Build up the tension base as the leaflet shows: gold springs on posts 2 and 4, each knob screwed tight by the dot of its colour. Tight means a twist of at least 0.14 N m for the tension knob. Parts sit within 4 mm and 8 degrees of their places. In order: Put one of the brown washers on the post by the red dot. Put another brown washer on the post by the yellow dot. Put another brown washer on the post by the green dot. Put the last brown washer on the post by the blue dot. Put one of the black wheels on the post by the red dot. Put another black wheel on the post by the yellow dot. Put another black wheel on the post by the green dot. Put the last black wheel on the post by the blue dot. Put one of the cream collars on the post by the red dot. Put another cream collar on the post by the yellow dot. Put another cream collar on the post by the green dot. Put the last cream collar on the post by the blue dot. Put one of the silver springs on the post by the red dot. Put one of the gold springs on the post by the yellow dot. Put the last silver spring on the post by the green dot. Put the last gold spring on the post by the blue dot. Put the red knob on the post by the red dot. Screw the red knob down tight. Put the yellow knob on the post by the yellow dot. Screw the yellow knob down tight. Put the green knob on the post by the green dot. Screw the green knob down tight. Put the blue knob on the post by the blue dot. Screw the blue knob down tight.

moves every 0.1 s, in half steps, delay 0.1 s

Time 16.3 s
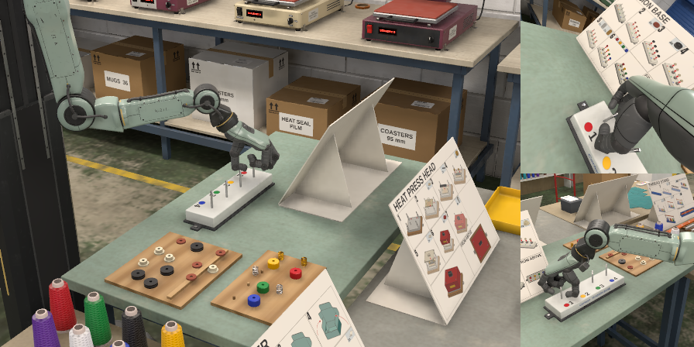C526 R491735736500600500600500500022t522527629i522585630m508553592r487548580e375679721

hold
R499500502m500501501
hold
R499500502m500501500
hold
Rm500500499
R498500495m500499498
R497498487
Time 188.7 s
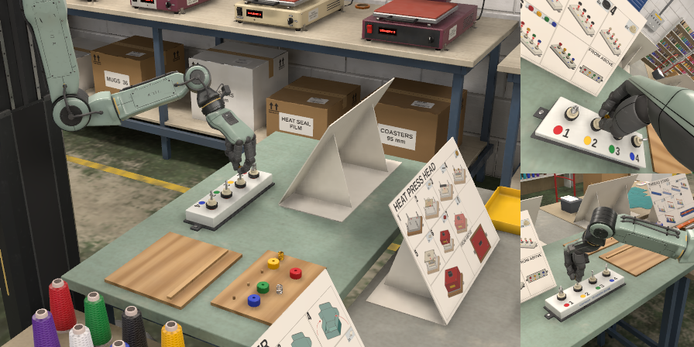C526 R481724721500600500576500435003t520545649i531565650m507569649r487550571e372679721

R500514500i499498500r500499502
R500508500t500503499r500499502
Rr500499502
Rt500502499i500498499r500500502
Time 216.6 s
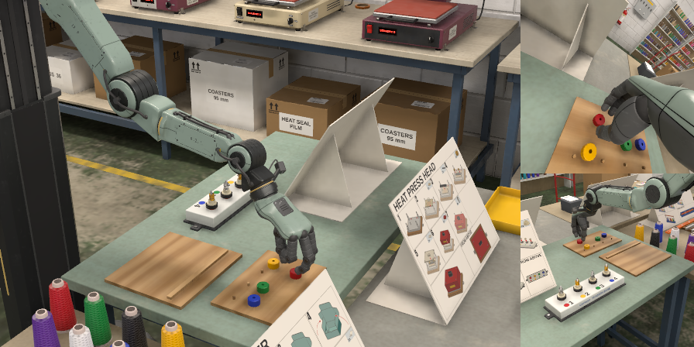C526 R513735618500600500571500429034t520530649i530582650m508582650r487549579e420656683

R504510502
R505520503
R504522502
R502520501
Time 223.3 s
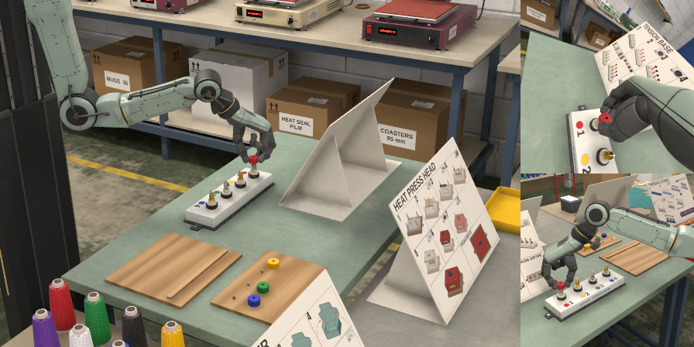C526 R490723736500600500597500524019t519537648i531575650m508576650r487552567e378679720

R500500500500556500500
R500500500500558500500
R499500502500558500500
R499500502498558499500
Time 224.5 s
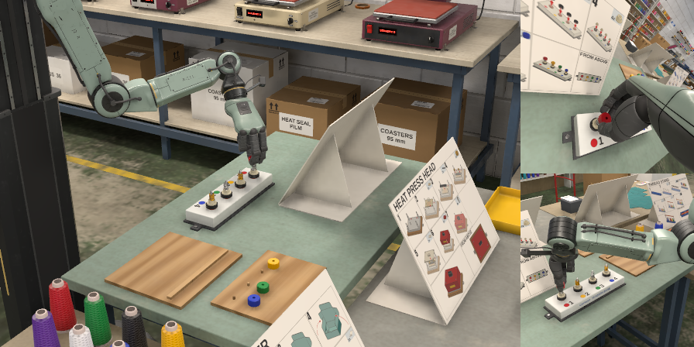C526 R491723736501600500528500404019t519537649i531574650m508576650r487552567e395674732

R499500502501564503500t503512497
R499500502501530503500
hold
hold
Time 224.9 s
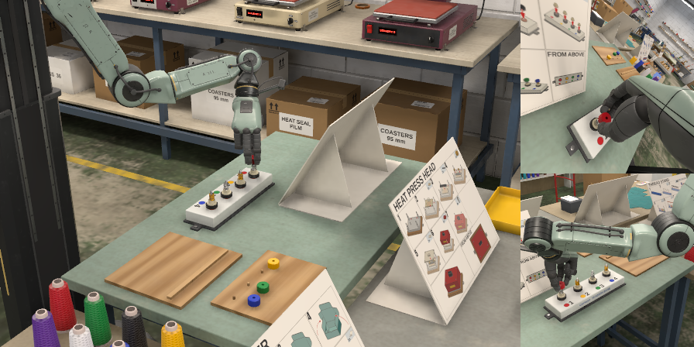C526 R491723736501600500491500400019t520537649i531575650m508575650r487552567e408669736

hold
Rt500506499i499496499m500497499
R499502502500498500500t499500500i500499500m500501500
R499502502500496500500t500499500i500501500
R499500502502496501500m500501500
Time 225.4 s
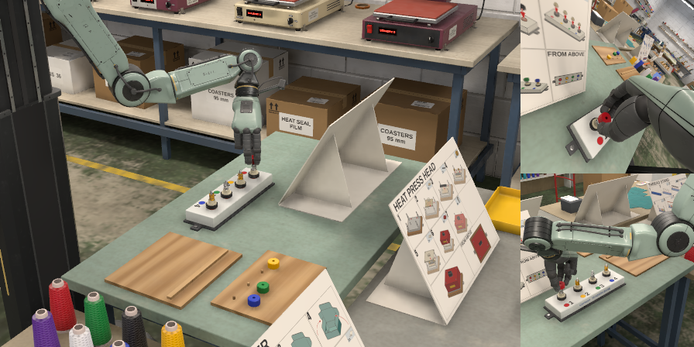C526 R491723736501600500492500400020t520536649i531575650m508576650r487552567e408669736

R499502502502496501500t500499500i500501500m500501500
R500502500500490500500t500499500m500501500
R500500500500462500500t500496500i500504500m500504500
R497500501500432500500m500504500
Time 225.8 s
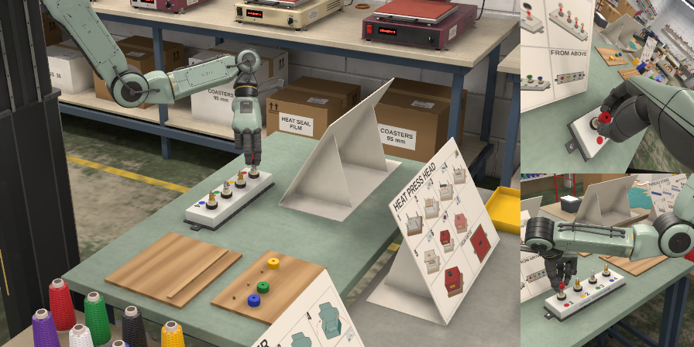C526 R491723736500600500497500400023t520535649i531577650m508578650r487552567e407669736

R496500500500420500500m500504500
R496498498501418498500m500501500r500499502
R499498497501420498500r500498506
R499500497499424497500m500499500
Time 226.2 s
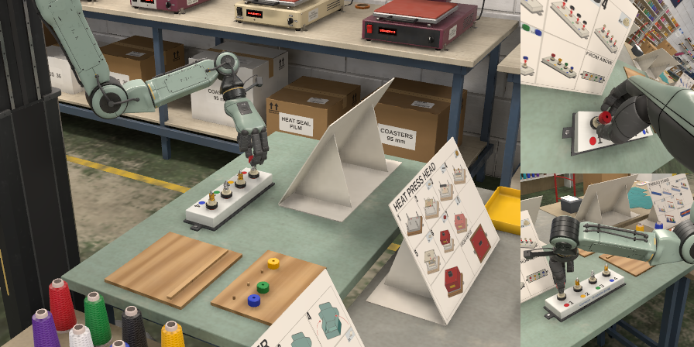C526 R490723736499600500551501414031t520532649i531581650m508582650r487551567e392676730

R499500497499428497500r500499507
R499500497501432498500r500499506
R499500497501436498500r500499506
R499500497501440498500
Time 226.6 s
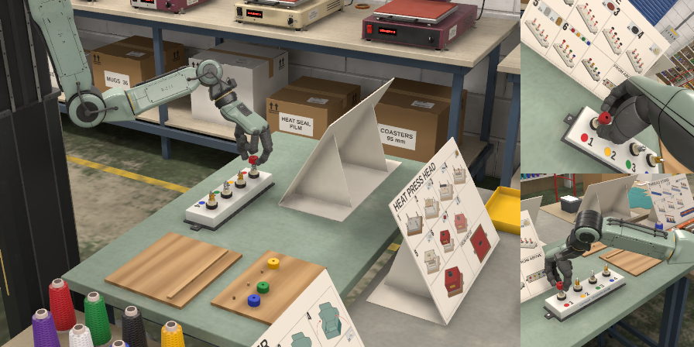C526 R490723736499600499589501454030t520532649i531581650m508581650r487549576e380678724

R499500497503442499500
R501500498503444499500
R501500498501444498500
R501500498501444498500
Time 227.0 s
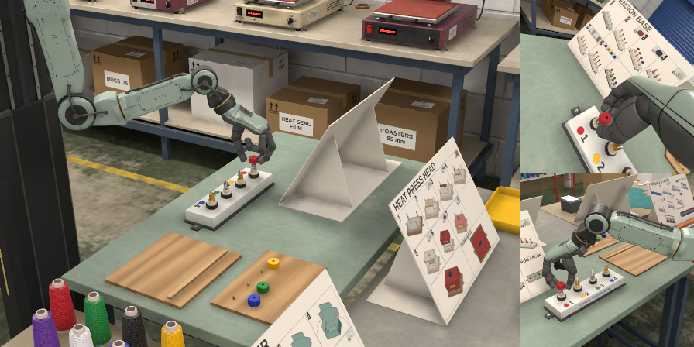C526 R490723736499600500600501498030t520532649i531581650m508581650r487548579e376679721

R501500498500444500500
R501500498500442500500
R502500496502440501500
R502500496502440501500
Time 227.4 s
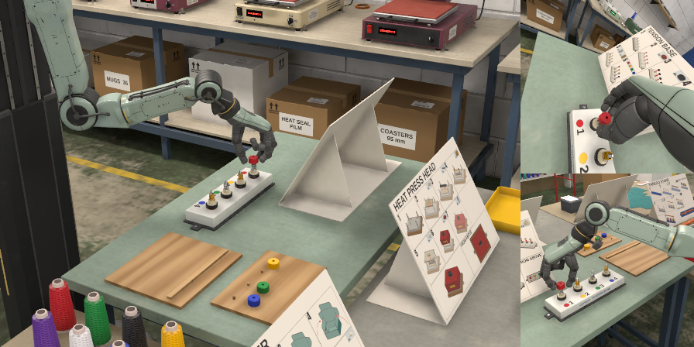C526 R490723736500600499591500541030t520532649i531581650m508581650r487548580e379678720

R501500498502434501500
R501500498499428502500
R503500499499424502500
R503500499501418503500
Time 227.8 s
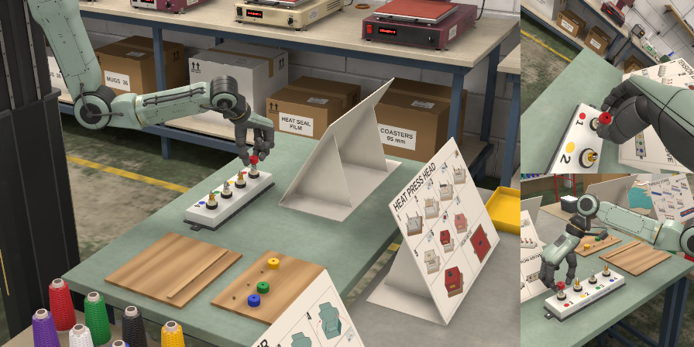C526 R490723735501600500560500580030t520532649i531581650m508581650r487548580e391676717

R503500499501414503500
R503498499499412502500
R501498498499412502500
R500498500499412502500
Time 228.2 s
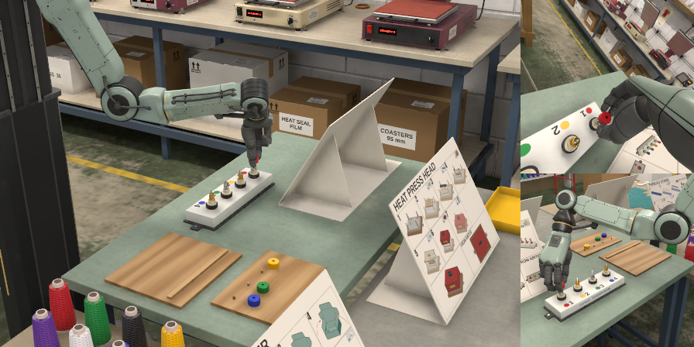C526 R491723735501600500499500600030t520532649i531581650m508581650r487548580e411669715

R501498503499426502500
R502498501498460504500
R500498500
hold
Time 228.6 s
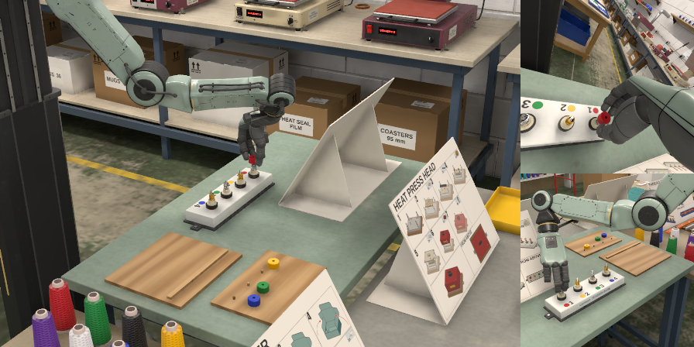C526 R491723735500600500450500587030t520532649i531581650m508581650r487548580e425660716

hold
hold
R500500500500502500500t500501500i500498500m500499500
Rt500505500i500495500m500495500
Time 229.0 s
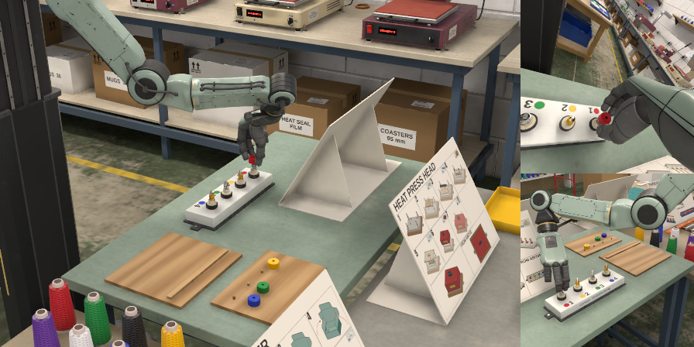C526 R491723735500600500450500587030t520532649i531581650m508581650r487548580e426660716

R500502500500504500500i500494500m500495500
Rt500505500i500494500m500495500
R498500499500504500500t500504500i500499500m500495500
Rt500501499i499498499m500499499
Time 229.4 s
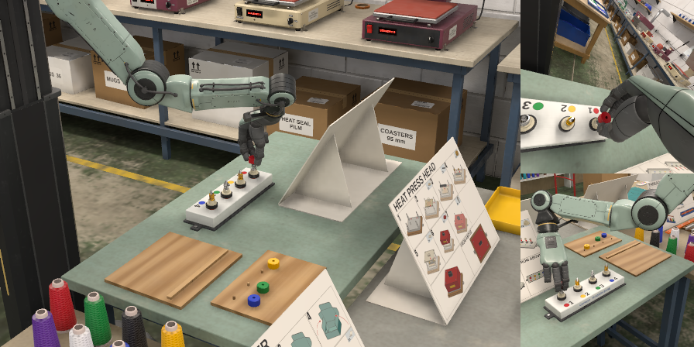C526 R491723735500600500452500588021t520536649i531576650m508577650r487548580e425660716

R501500498500502500500t500506498i499496498m500498498r500500499
R501500498500510500500t501509497i499494498m500496498r500500496
R498500499500540500500
R498498499500570500500r500500496
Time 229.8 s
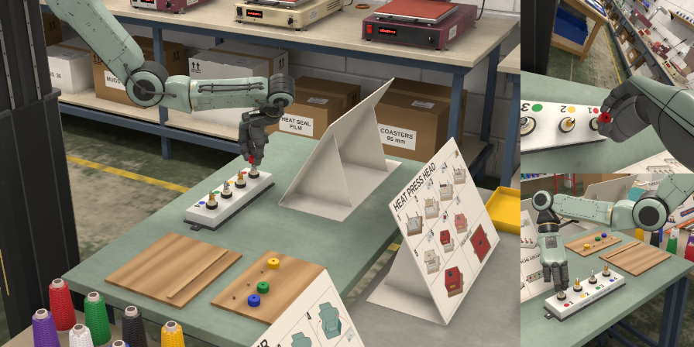C526 R491723735500600500456500590020t519537648i531576650m508576650r487549578e424661716

R498498499500584500500t501508498i499494499r500500497
R498500499501588498500t502510498m500495498r500500497
R498498499499586497500t502511497i499493498m500494497r500501497
R497498501499584497500r500501497
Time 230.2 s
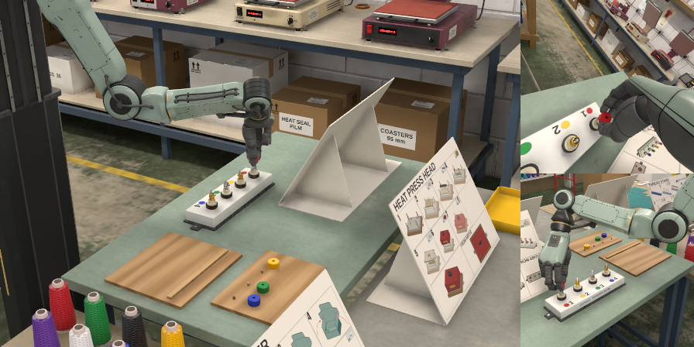C526 R491723735499600500514500599019t519537648i531575650m508576650r487549573e407671715

R497500501501580498500r500501497
R497498501501576498500m499494498r500501497
R497498501500570500500
R497498501498566499500
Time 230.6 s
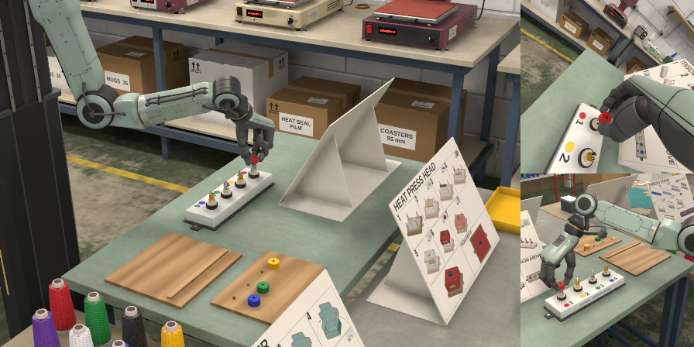C526 R490723735499600500569500573019t519537648i531575650m508576649r487550569e389677718

R497498501499564497500r500501499
R499498502499560497500
R499498502498558499500
R499498502498558499500
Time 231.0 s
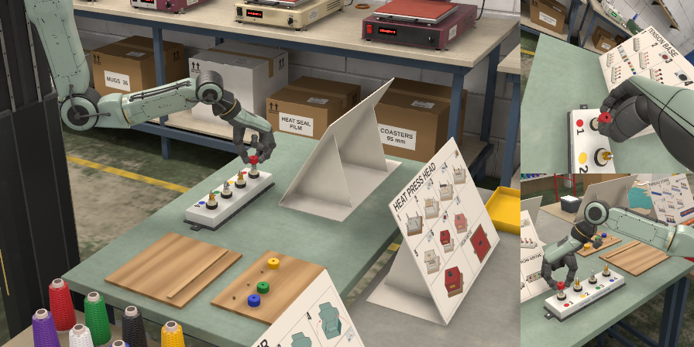C526 R490723735499600501595500532019t519537648i531575650m508576650r487551568e378679720

R499498502498556499500
R499498502498556499500
R499498502500556500500
R499498502500556500500
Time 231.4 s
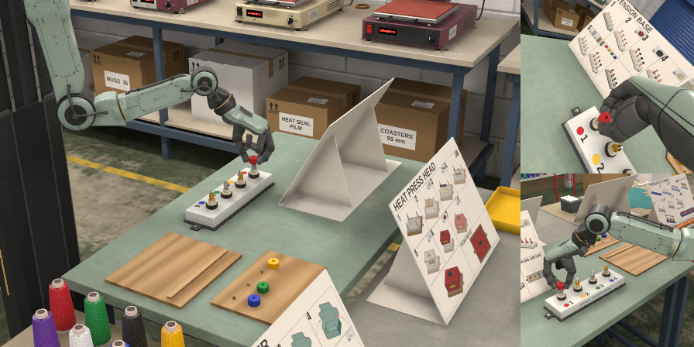C526 R490723736500600500599500488019t519537648i531575650m508576650r487551568e376679721

R499498502500560500500
R499498502499562502500
R501498503499566502500
R501498503499572502500
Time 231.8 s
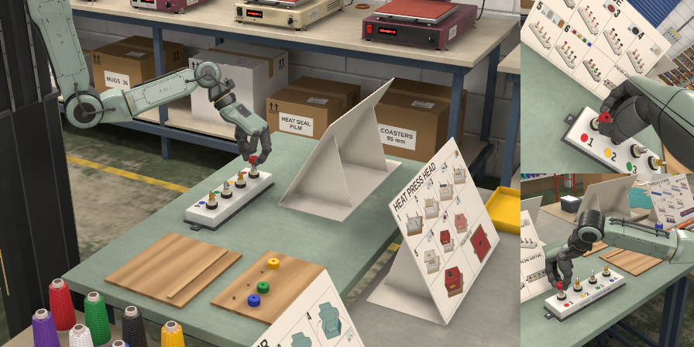C526 R490723736500600501584500446019t519538648i531575650m508576650r487551568e380678724

R501498503499578502500
R501498503499582502500
R501498503499586502500
R502498501499588502500
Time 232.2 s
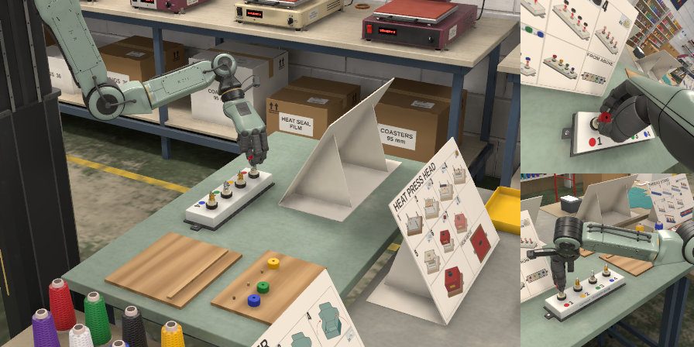C526 R490723736501600501539500408019t519538648i531575650m508576650r487551568e394675731

R502498501501570503500
R502498501500534504500
R500498500501510503500t503511497i498493498
R499496502t503509498m500495498
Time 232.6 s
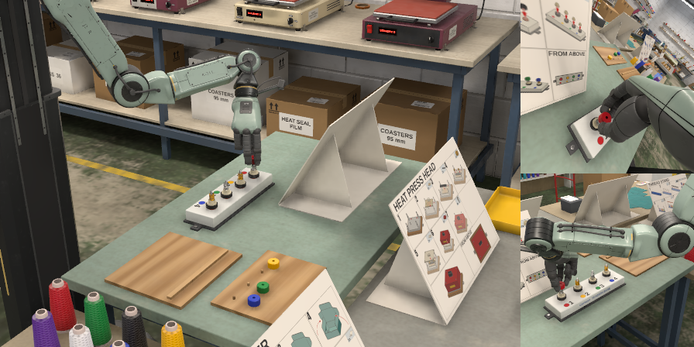C526 R491723736501600500492500400019t519537648i531575650m508575649r487551568e408669736

Rt503507499i499495499m500496499
Rt501504499i500497499m500498499
R499500502500496500500t499501500i500499500m500499500
Rt499500500i500500499m500500499
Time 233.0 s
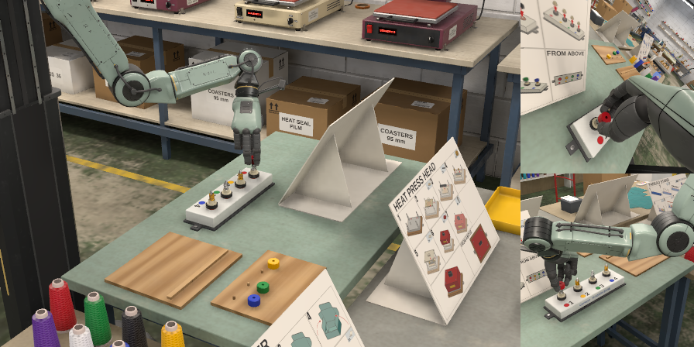C526 R491723736500600500491500400020t520537648i531576650m508576650r487551568e409669736

R500500500500496500500t499499500m500501500
Ri500501500
R500500500500498500500t500499499m500501500
R499500502500482500500t500496499i500503500m500504499
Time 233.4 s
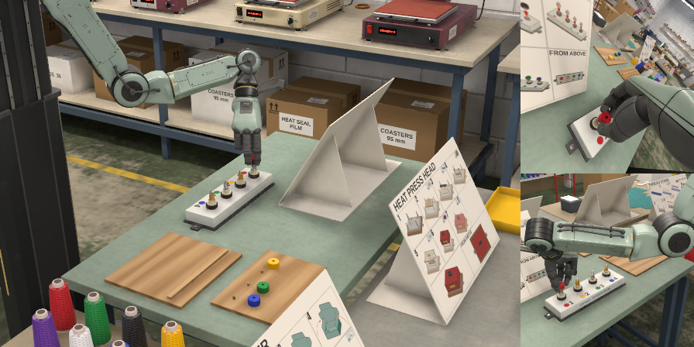C526 R491723736501600500494500400022t519536649i531577650m508577650r487551568e408669736

R499500502500448500500t500497500m500504500
R496500498500424500500m500503500
R495500497500418500500
R497500496500418500500i500501500r500499504
